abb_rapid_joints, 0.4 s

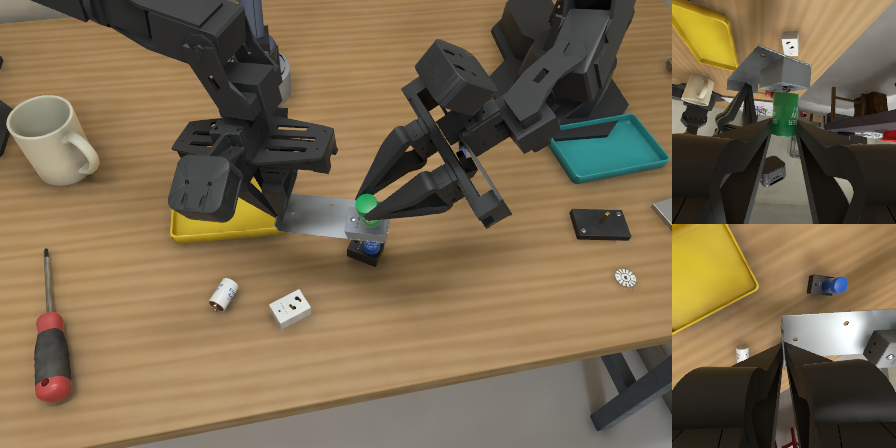R joints 61 34 60 -2 74 84, 338 16 122, 14 16 -98, 37 91 20, 0. L joints 34 4 111 68 40 -86, 382 103 182, 15 -82 -55, 97 23 -8, 20. Camera 687 23 580, -58 9 -81, 12 99 2
T_ROB_R: MoveAbsJ [61.0,34.1,60.2,-2.3,73.6,83.7], vmax, fine, tool0;
T_ROB_R: g_MoveTo 0.2;
T_ROB_L: MoveAbsJ [34.4,4.3,111.2,68.1,39.7,-85.7], vmax, fine, tool0;
T_ROB_L: g_MoveTo 19.6;

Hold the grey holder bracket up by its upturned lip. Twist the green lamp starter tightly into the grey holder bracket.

T_ROB_R: MoveAbsJ [61.1,34.1,60.2,-2.2,73.0,83.6], vmax, fine, tool0;
T_ROB_R: g_MoveTo 0.0;
T_ROB_L: MoveAbsJ [34.4,4.4,111.2,66.0,39.7,-84.8], vmax, fine, tool0;
T_ROB_L: g_MoveTo 9.6;
